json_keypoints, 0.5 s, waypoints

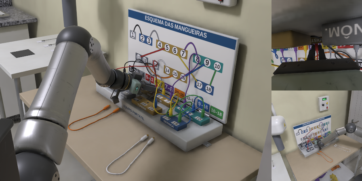R 757 -244 82, 40 -84 -37, 90 43 0, 10. Base. Camera -427 -232 639, 90 5 -43, 6 -100 1
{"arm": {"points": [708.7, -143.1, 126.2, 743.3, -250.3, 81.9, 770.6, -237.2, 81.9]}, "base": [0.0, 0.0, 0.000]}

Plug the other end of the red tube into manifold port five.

{"arm": {"points": [708.1, -142.6, 127.8, 734.3, -253.5, 82.9, 777.8, -232.6, 82.7]}, "base": [-0.1, 0.0, 0.000]}
